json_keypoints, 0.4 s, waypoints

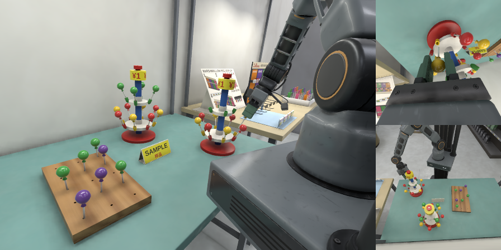R 464 -203 158, 19 36 -91, -56 80 20, 27. Base. Camera -72 400 365, 81 -49 -34, -49 -87 7
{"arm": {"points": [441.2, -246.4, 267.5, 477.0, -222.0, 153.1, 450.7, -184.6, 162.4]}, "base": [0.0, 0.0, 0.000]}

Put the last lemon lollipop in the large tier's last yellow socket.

{"arm": {"points": [444.8, -246.7, 259.5, 479.3, -221.1, 145.5, 455.6, -187.7, 153.5]}, "base": [0.2, 0.0, 0.000]}
